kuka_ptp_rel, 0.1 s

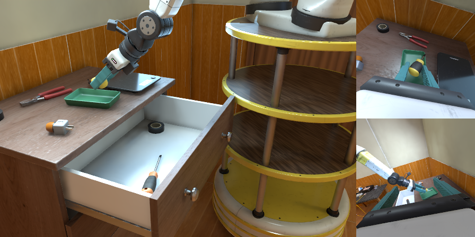R joints 38 30 -1 135 93 72 12, 540 -192 472, 69 70 -19, 70 -71 -6, 110. L joints 7 61 12 98 127 19 6, 747 -11 241, 54 -49 -68, -68 -74 0, 40. Camera 834 885 547, -32 -84 -44, -94 35 0

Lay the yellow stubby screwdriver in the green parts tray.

L: PTP_REL {A1 0.01, A2 0.10, A3 0.02, A4 -0.12, A5 -0.04, A6 -0.03, A7 0.02}
L: GRIP(29.7)
